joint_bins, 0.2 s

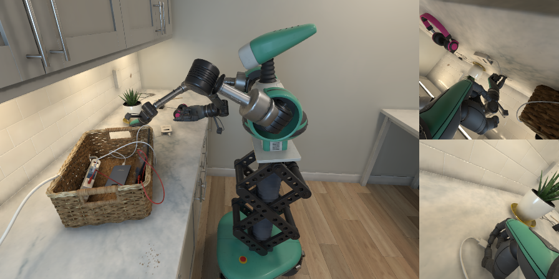R joints 102 8 -117 58 66 -69 107, 685 -73 910, 14 7 -99, 73 -68 5, 1, tips 18 34 106, 19 57 108, 7 43 66, -10 40 58, -21 40 53. L joints 127 8 -120 133 31 -93 17, 438 -7 1062, 90 44 3, -40 79 46, 21, tips 15 -22 125, 16 -72 126, 7 -43 74, -10 -40 66, -21 -39 60. Torso joints 258. Base. Camera 236 1007 1494, 4 -88 -47, -100 -5 1

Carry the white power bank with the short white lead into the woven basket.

131 129 130 131 129 126 127 0 128 128 128 128 128 128 128 128 128 128 128 128 128 128 128 128 128 128 128 128 128 128 55 128 128 128 128 128 128 128 128 128 128 128 128 128 128 128 128 128 128 128
